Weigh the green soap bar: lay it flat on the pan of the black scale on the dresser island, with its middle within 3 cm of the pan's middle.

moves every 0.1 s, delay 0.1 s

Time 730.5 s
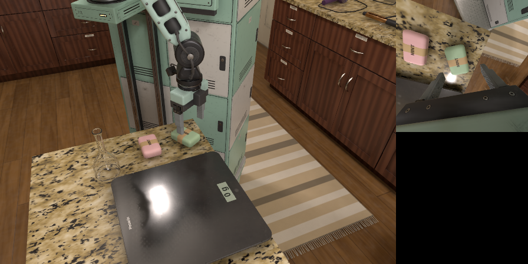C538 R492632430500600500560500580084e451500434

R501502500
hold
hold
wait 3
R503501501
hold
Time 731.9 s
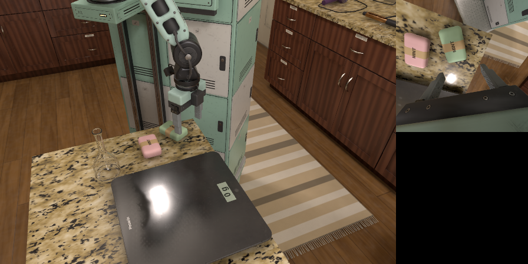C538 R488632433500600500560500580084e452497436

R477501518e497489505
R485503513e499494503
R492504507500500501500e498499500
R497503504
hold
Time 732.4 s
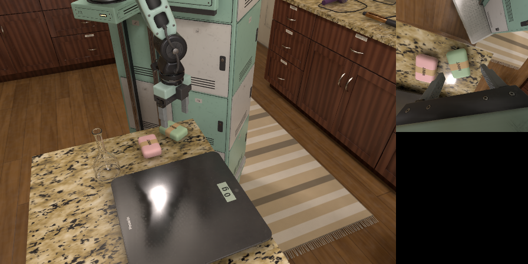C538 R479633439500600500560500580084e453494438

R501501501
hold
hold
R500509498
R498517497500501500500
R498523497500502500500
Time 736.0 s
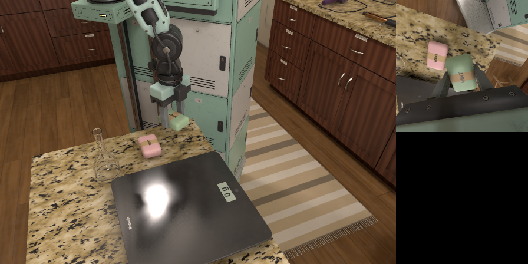C538 R480625422500600500562500579053e438495434

R508498442e477527485
R508501442e484530485
R508503442e489533486
R508505443e494536487
R507507443e499539488
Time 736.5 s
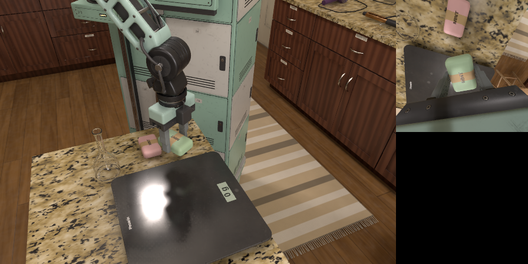C538 R484624393500600501562499579053e433510427

R507510444e504545488
R507513446
R507516454
R506517463
R505516475
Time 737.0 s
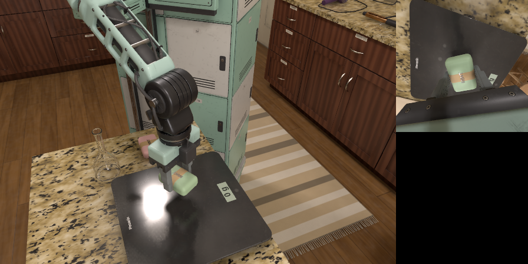C538 R487630367500600501562499579053e440532423

R503514485
R503509494499500501500
R502505498
hold
hold
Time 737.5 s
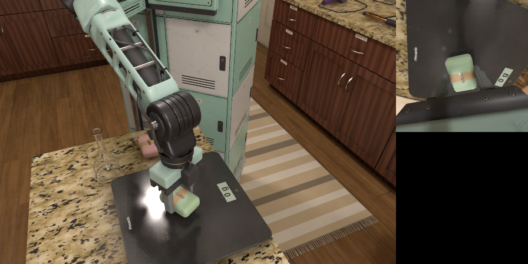C538 R488635361500600500562500579053e444538424

hold
R501505501
R501510501
R501513501
R502510500
R501506500
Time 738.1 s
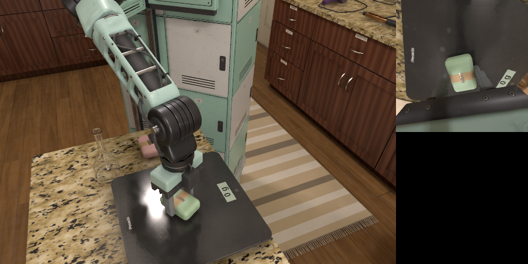C538 R488638361500600500562500579053e445541424

hold
hold
R501502501500500500531
hold
hold
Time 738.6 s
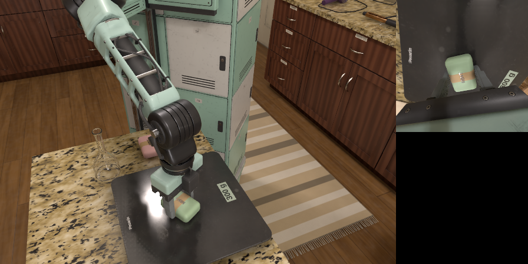C538 R488639361500600500562500579053e445542424

hold
hold
hold
R501496501
R501489501
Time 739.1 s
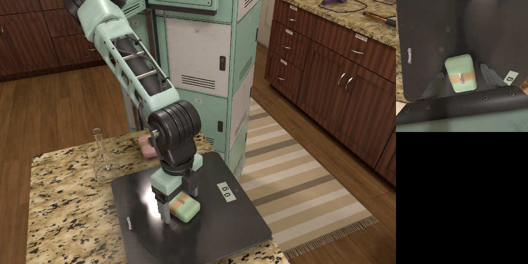C538 R488639361500600500562500579084e445542424

R501478502
R501468503
R499459506
R497454510e477461501
R496455514e475460503
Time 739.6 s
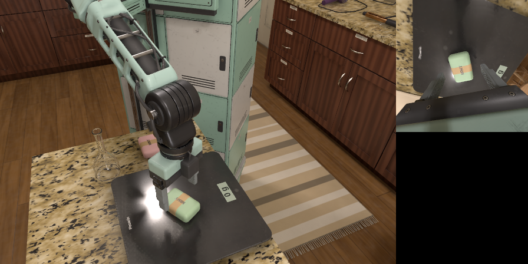C538 R487625363500600500562500579084e440526424

R496461517e477464504
R496470517
R496480514
R498489510
R499495505
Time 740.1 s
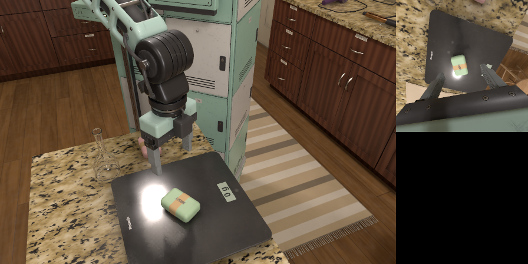C538 R484609370500600500562500579084e433512426

R501499502
hold
R502501501
hold
hold
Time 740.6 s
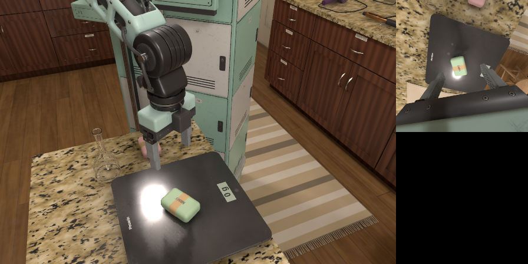C538 R484608371500600500562500579084e433511426

hold
hold
hold
hold
hold
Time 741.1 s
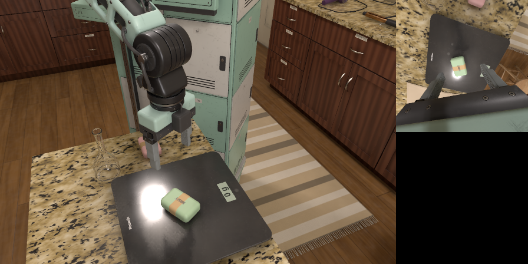C538 R484608371500600500562500579084e433511426

done
